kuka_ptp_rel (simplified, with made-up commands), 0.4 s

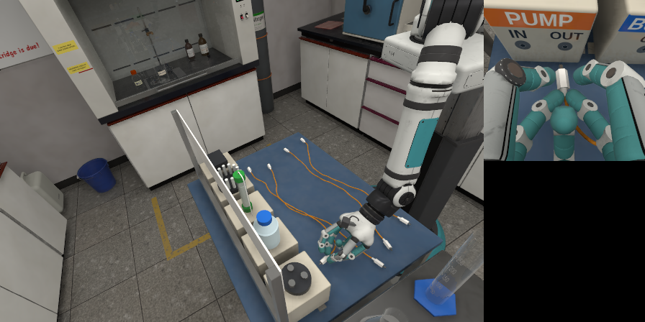R joints -46 74 90 46 -37 125, 593 400 60, 74 15 -65, -36 -74 -58, 23, tips 0 -28 146, 27 -9 147, 6 7 148, 12 -17 93, -8 -2 147. Torso joints 928. Base. Camera 799 718 775, -4 -75 -66, -96 20 -18

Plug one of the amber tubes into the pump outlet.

PTP_REL {A1 -0.54, A2 2.21, A3 -1.52, A4 -0.40, A5 -4.69, A6 5.17}
GRIP(8.3)
